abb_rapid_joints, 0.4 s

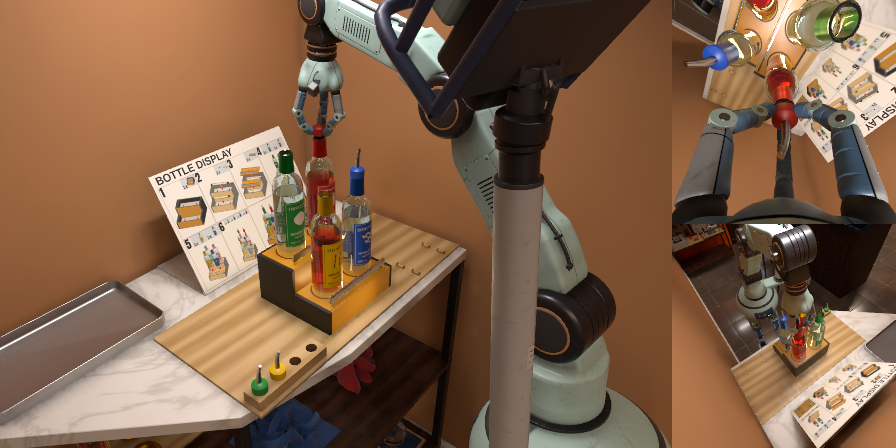R joints -3 26 43 0 99 -9, 559 32 386, 7 1 -100, 97 22 7, 23, tips 0 -19 145, 17 11 146, -17 10 145. Torso joints 270. Base. Camera -332 705 806, 67 -54 -51, -63 -78 -1
MoveAbsJ [-3.2,25.9,43.2,0.1,98.7,-9.3], vmax, fine, tool0;
g_MoveTo 23.3;
Set_thumb [0.0,-18.9,145.5];
Set_index [16.7,11.2,145.9];
Set_middle [-17.3,10.1,145.4];
Set_torso [270.2];
Set_base [0.0,0.0,0.0];

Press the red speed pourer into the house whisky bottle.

MoveAbsJ [-3.2,25.0,48.2,0.1,94.7,-9.3], vmax, fine, tool0;
g_MoveTo 22.8;
Set_thumb [0.0,11.0,126.4];
Set_index [-23.4,-8.7,112.0];
Set_middle [18.5,-13.3,114.3];
Set_base [0.1,0.0,0.0];
